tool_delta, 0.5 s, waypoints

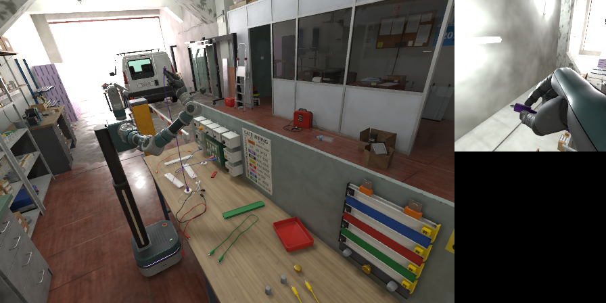R -317 96 1161, -62 -76 -21, -6 -23 97, 1, tips 16 36 124, 16 59 125, 7 45 63, -10 43 56, -22 42 51. Base. Camera 1763, -5 44 90, 99 11 0

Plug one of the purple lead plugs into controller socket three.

R482540498458500472499t502517493i503482493m500500500r500500500l500500500 B500500500
